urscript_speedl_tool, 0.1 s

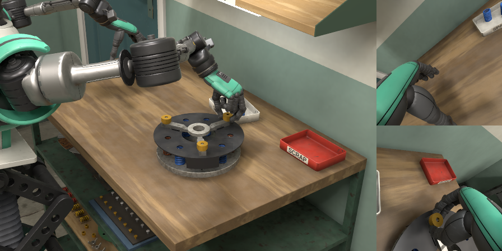R 110 704 1325, -1 100 -2, 94 0 -33, 19, tips 16 27 124, 24 62 126, 6 61 125, -10 40 61, -21 39 55. L -191 647 1624, 1 100 0, -84 0 -55, 96, tips 15 12 123, 21 -106 124, 4 -106 125, -13 -107 122, -28 -104 102. Base. Camera 796, 0 48 87, 100 0 0

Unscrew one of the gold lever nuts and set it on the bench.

speedl(in_tool([0.006, -0.003, 0.001, 0.01, 0.03, -2.15]), a=5) # right
rq_move(246) # right
set_thumb([0.002, 0.011, -0.005]) # right
set_index([0.000, 0.000, 0.000]) # right
set_middle([0.000, 0.000, 0.000]) # right
set_ring([0.000, 0.000, 0.000]) # right
set_little([-0.003, 0.001, -0.014]) # right
speedl(in_tool([0.000, 0.000, 0.000, 0.00, 0.00, 0.00]), a=5) # left
rq_move(0) # left
set_thumb([0.000, 0.000, 0.000]) # left
set_index([0.000, 0.000, 0.000]) # left
set_middle([0.000, 0.000, 0.000]) # left
set_ring([0.000, 0.000, 0.000]) # left
set_little([0.000, 0.000, 0.000]) # left
set_base([0.000, 0.000, 0.00])
